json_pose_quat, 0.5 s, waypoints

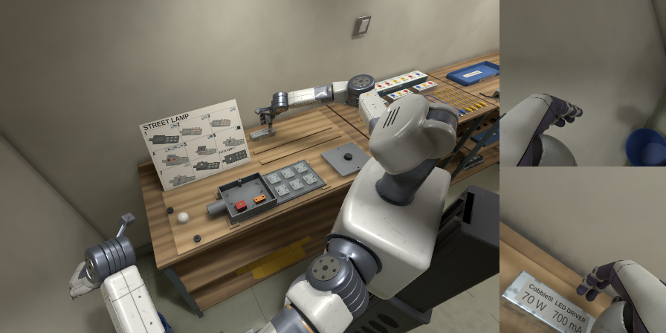R 663 -410 73, -1 0 -100, 86 -51 -1, 57, tips 15 11 124, 23 83 125, 6 83 125, -10 40 66, -21 39 60. L 543 512 202, 0 0 -100, -83 -55 0, 96, tips 15 12 123, 21 -106 124, 4 -106 125, -13 -107 122, -28 -104 102. Base. Camera 97 454 854, 43 -54 -72, -80 -60 -4
{"right": {"position": [0.663, -0.410, 0.073], "rotation": [0.003, -0.869, -0.494, 0.002], "gripper": 0.057, "thumb": [0.015, 0.011, 0.124], "index": [0.023, 0.083, 0.125], "middle": [0.006, 0.083, 0.125], "ring": [-0.010, 0.040, 0.066], "little": [-0.021, 0.039, 0.060]}, "left": {"position": [0.543, 0.512, 0.202], "rotation": [0.001, -0.881, 0.474, -0.001], "gripper": 0.096, "thumb": [0.015, 0.012, 0.123], "index": [0.021, -0.106, 0.124], "middle": [0.004, -0.106, 0.125], "ring": [-0.013, -0.107, 0.122], "little": [-0.028, -0.104, 0.102]}, "base": [0.000, 0.000, 0.000]}

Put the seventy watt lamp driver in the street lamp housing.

{"right": {"position": [0.666, -0.411, 0.039], "rotation": [0.001, -0.869, -0.494, 0.001], "thumb": [0.015, 0.010, 0.124], "middle": [0.006, 0.084, 0.125], "ring": [-0.010, 0.040, 0.067]}}
